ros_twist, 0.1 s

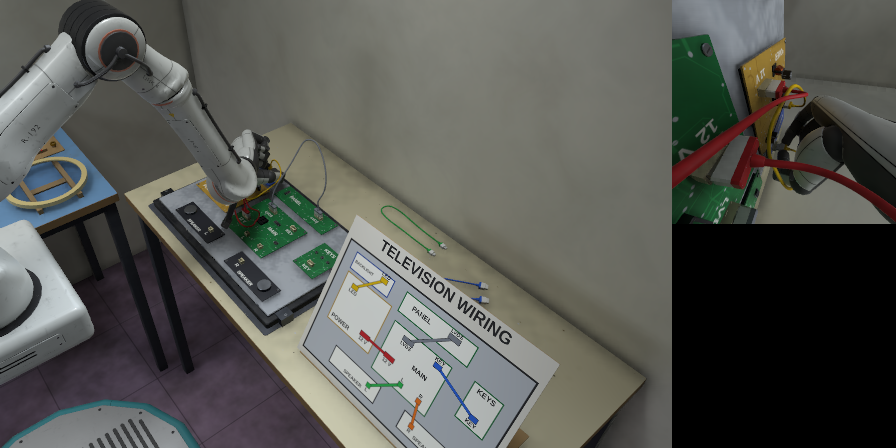R 752 190 54, 84 6 -54, -3 100 7, 1, tips 24 50 154, 26 82 157, 9 64 89, -15 61 79, -32 59 72. Base. Camera 105 -854 967, 47 58 -67, 78 -63 0

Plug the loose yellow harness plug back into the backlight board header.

twist: {linear: {x: 0.000, y: 0.000, z: 0.000}, angular: {x: 0.00, y: 0.00, z: 0.00}}
gripper: {position: 0.000}
thumb: {thumb_x: 0.009, thumb_y: 0.042, thumb_z: -0.020}
index: {index_x: 0.011, index_y: -0.040, index_z: -0.020}
middle: {middle_x: 0.000, middle_y: 0.000, middle_z: 0.011}
ring: {ring_x: 0.000, ring_y: 0.000, ring_z: 0.000}
little: {little_x: 0.004, little_y: 0.000, little_z: 0.012}
cmd_vel: {linear: {x: 0.000, y: 0.000}, angular: {z: 0.00}}
